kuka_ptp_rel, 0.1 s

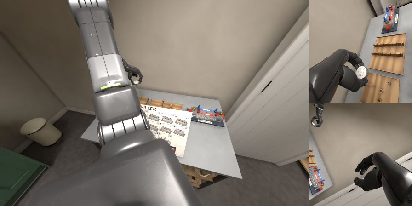R joints 100 43 -69 95 -52 46 133, 479 -31 582, 38 55 -74, -9 82 56, 14, tips 15 32 124, 24 61 126, 6 61 125, -10 40 66, -21 39 60. L joints 0 130 -86 86 49 52 62, 146 706 293, 4 1 -100, -100 -6 -4, 31, tips 15 -24 124, 23 -70 125, 4 -69 125, -10 -42 56, -22 -42 51. Torso joints 366. Base. Head 67 44. Camera 24 76 701, 27 66 -70, 92 -39 0

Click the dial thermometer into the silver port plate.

R: PTP_REL {A1 -0.04, A2 0.03, A3 0.03, A4 -0.03, A5 0.04, A6 0.03, A7 -0.07}
L: PTP_REL {A1 3.20, A2 -4.37, A3 -0.30, A4 -1.14, A5 3.86, A6 -3.97, A7 -2.24}
L: GRIP(16.3)
